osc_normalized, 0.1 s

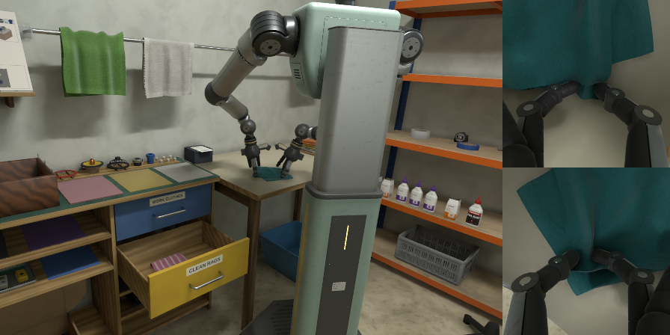R 495 19 778, 4 34 -94, 98 -18 -2, 15, tips 0 -18 144, 23 102 130, 0 14 145, -23 101 131. L 517 153 778, -5 -21 -98, -99 16 2, 18, tips 0 19 144, 23 -102 129, 0 -17 146, -23 -102 129. Base. Camera -1039 490 1286, 94 -19 -29, -18 -98 6

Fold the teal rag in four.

[0.000, 0.000, 0.000, 0.000, 0.000, 0.000, 0.88, 0.000, 0.039, -0.011, 0.000, -0.009, 0.008, 0.000, -0.053, -0.018, 0.000, -0.025, 0.019, 0.000, 0.000, 0.000, 0.000, 0.000, 0.000, 0.91, 0.000, -0.038, -0.018, 0.000, 0.027, 0.021, 0.000, 0.057, -0.018, 0.000, 0.025, 0.020, 0.000, 0.000, 0.000]
